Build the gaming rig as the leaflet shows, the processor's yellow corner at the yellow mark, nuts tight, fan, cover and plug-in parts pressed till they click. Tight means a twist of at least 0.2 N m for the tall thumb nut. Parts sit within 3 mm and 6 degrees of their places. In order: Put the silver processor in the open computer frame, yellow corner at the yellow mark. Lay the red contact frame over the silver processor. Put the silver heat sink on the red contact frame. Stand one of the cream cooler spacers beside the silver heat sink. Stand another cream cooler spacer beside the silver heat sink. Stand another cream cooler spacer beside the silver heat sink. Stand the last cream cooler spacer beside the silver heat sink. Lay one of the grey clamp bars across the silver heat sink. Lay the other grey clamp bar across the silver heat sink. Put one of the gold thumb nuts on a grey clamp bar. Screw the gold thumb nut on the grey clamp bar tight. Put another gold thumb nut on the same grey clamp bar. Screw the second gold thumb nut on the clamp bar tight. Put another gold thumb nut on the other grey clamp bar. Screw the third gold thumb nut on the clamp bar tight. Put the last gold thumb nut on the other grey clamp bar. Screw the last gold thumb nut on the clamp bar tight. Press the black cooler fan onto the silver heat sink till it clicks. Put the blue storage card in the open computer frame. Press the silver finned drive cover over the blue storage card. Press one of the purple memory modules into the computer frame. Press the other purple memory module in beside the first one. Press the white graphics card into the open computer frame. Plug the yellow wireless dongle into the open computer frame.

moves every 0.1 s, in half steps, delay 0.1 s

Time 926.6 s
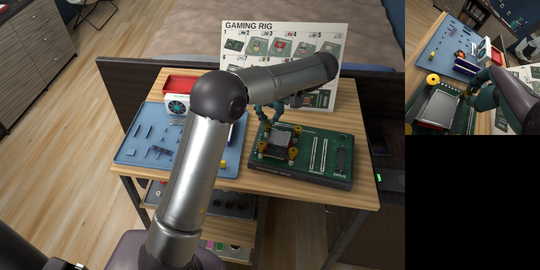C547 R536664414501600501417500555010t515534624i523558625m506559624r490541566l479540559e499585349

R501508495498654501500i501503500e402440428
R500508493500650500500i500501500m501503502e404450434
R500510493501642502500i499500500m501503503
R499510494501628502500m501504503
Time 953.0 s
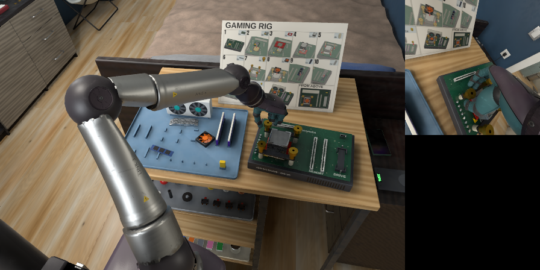C547 R536667414500600500596500529031t515524624i524570625m507570625r490540561l478540555e442587354

R502500496500430500500m500499500r500500502
R502498496500416500500r500500502l500500502e618428409
R501498495500412500500r500500502
R501496497502412499500r500500502
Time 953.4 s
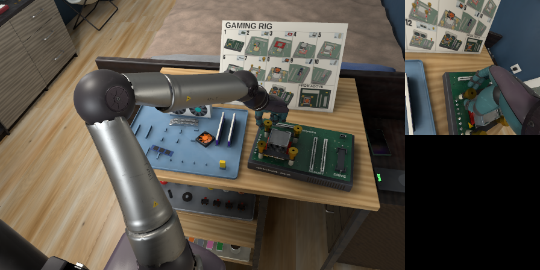C547 R536667414499600499582501558030t515524624i524569625m507569625r490540563l479539559e455577344

R501494497502426499500r500500502
R501492497504452500500
hold
hold
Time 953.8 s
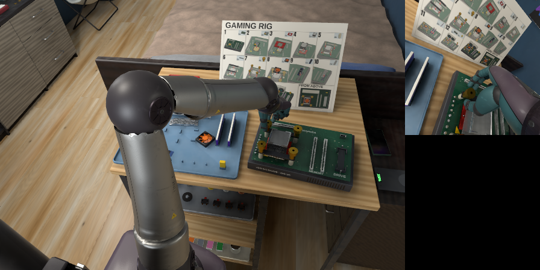C547 R536667414500600500549500587030t515524624i524569625m507569625r490540566l478539560e471572334

hold
R501498497500500500500
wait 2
Rt500504500i500495500m500495500
Rt500512500i500488500m500488500
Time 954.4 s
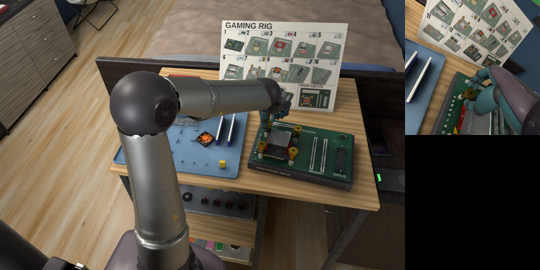C547 R536667414500600500547500588030t515524624i524569625m507569625r490540566l478539560e472572333

R499500498
Rt500503499i500499499m499499499
Rt502517494i498494497m499494496r500500498l501500498
Rt504530487i497488494m499487492r500500497
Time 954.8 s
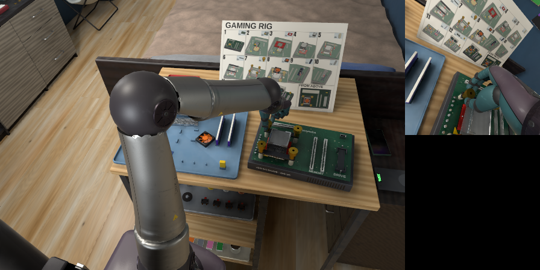C547 R536667414500600500547500588018t515529625i524562626m507562626r490540566l478539560e472572333

Rt505536483i497483493m499483491l501500497
Rr500500497
R499496498500502500500t506536483i498481493m499482492r500500497l501500497
R500498500500516500500
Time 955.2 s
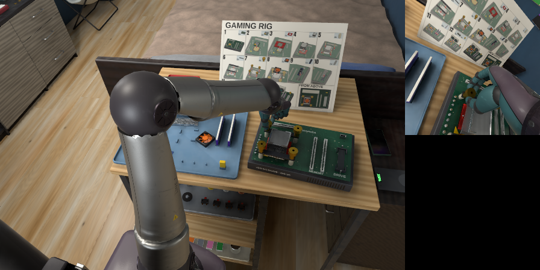C547 R536667413500600500547500589015t513532624i523562625m506562624r490540563l479539557e472572333

R500498500500534500500r500500497l500500498
R500498500500546500500l500500498
R500498500500552500500e432516539
R500500500500554500500t510536483i495483493m499482491r500501498l500501498
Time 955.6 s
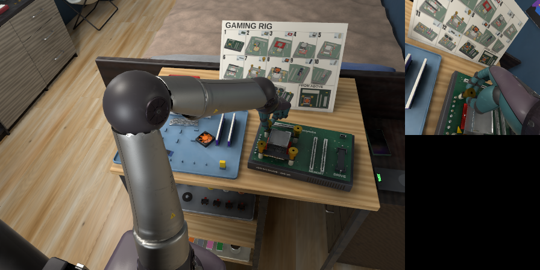C547 R536667413500600500559500581014t511532624i525560625m506562625r490540559l479539554e468572335

R500498500500556500500
R502498499500556500500
R502498499499556498500t511535483m502482491r500501499l500501499
R503498498499554498500
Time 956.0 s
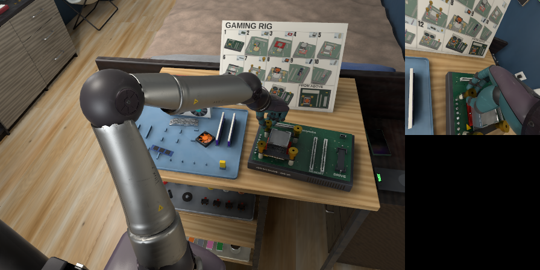C547 R535667414499600500581500559013t512533624i524559625m502562625r490541558l479540552e455577343

R503498498499552498500
R502498496500540500500m501480490r499501499l500501499
hold
hold
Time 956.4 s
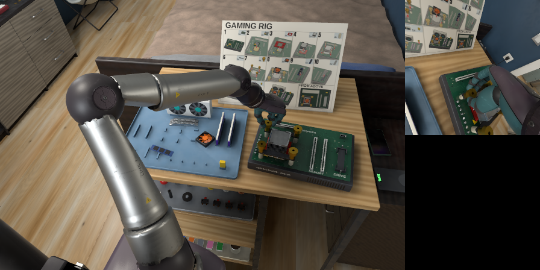C547 R535667414500600500594500533013t510533623i524558624m504563625r490542557l478541551e444585352

hold
Rt514534483r500501500
hold
hold
hold
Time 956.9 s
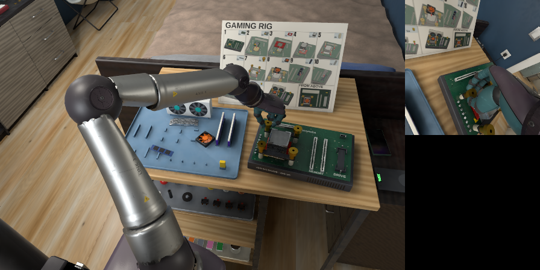C547 R535667414500600500595500530012t510533623i524559624m502562625r490543556l478542551e443586353

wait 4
Rt514534483i497484493m503479489
hold
hold
hold
Rt508520492i497491496m502488494
Rt501502500i500499500m500499500
Rt500498500i500502500m500502500
Rt500497500i500504500m499504500
R502498496t502493500i500507500m500507500r500499502l500499501
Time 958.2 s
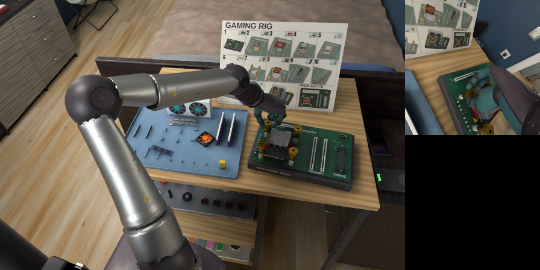C547 R536667414500600500595500530016t510531624i525560625m502563625r490543556l478542551e443586353

Rt503493500i500508500m502506500r500497503l500498504
Rt503495501i499508501m503503500r500498506l501497504
Rt503499501i499503501m503500500r500499505l501499505
R502500499500486500500m502499500r500499504
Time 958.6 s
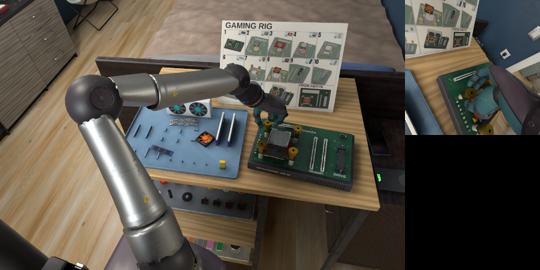C547 R536667414500600500596500529031t513524624i525570625m504569625r490540561l478539555e443586354

R501500497500460500500r500499503l501500503
R502500496500432500500m501500500r500500502l500500502
R501500495501416502500r500500502l500500502
R502498496501412502500
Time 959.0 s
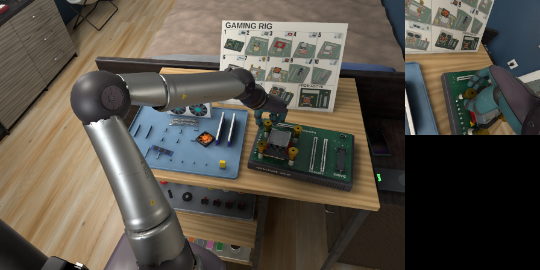C547 R536667414500600499586501551029t515525625i524569626m506569625r490540565l478539558e449581348

R501494497502412499500r500500501
R499492498503424498500
R499492498503448498500
hold
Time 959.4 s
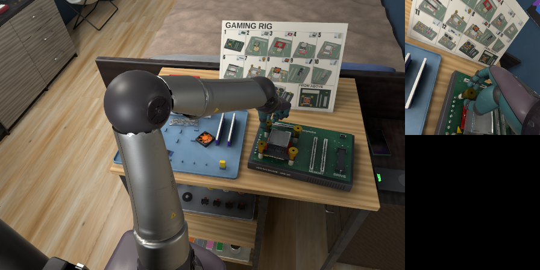C547 R536667413500600499553501585029t515525625i524569626m506569625r490540566l478539559e469572334

hold
hold
hold
Rt500504500i499495500m500497500
Rt500510500i500490500m500491500
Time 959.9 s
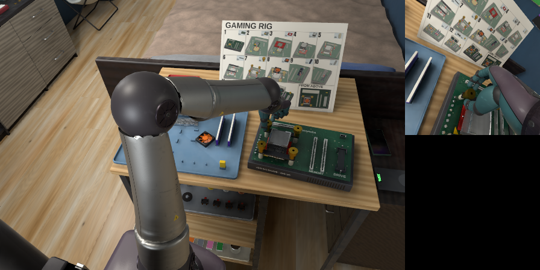C547 R536667414500600500546500589029t515525625i524569626m506569625r490540566l478539559e473572332

Rt501509498i499495499m500496499
Rt502521493i498490496m500491496r500501498l501500498
Rt504533485i497485494m499486493r500500497
Rt505536483i497482493m499484492r500500497l501500497
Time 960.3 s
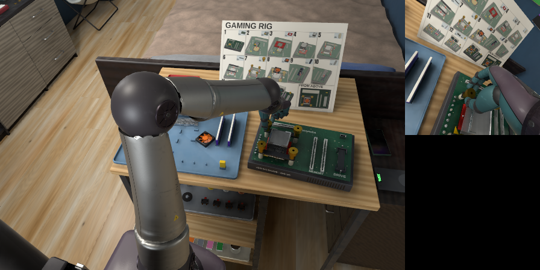C547 R536667414500600500547500589018t515531624i523563625m506564625r490540565l479539559e473572332

Ri498482493m499484493r500500497
Rm500484493r500500497l500500498
R502498499500502500500r500500497l500500498
R502498499500516500500t506535483r500500497l500501498
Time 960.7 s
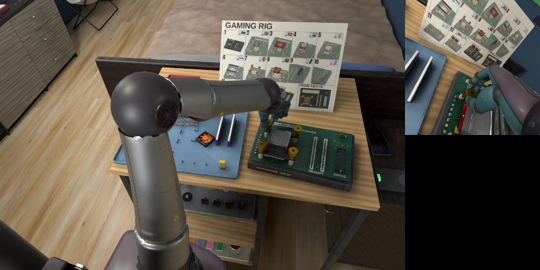C547 R536667413500600500546500589014t514533624i525560624m505562624r490540561l479540556e473572332

R502498499500534500500
R502498499500548500500r500501497l500501498e443510530
R503498501500556500500
R503498501500558500500
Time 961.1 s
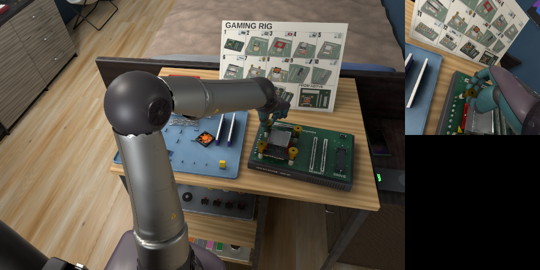C547 R535667413500600500558501581014t512533623i525560624m505563625r490540558l479541553e469572334

R504498500500560500500t511534483i496486494m500482491r500501499l500501498
R505498497500560500500
R505498497499558498500t514535483i496488495m500480490r500501499
R506498494499544498500t508533484r499502499
